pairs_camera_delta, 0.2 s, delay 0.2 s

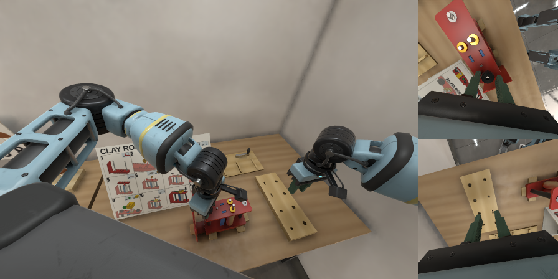R 297 167 472, -1 75 66, -98 14 -17, 28. L -2 219 444, 1 75 66, -50 57 -65, 33. Base. Camera 617, 0 -76 -65

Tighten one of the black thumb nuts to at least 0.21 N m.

R: position x=+0 y=+1 z=+0 rotation rx=-0.1 ry=+0.0 rz=+0.0 | L: position x=+0 y=+1 z=+1 rotation rx=-0.2 ry=-37.7 rz=-33.1
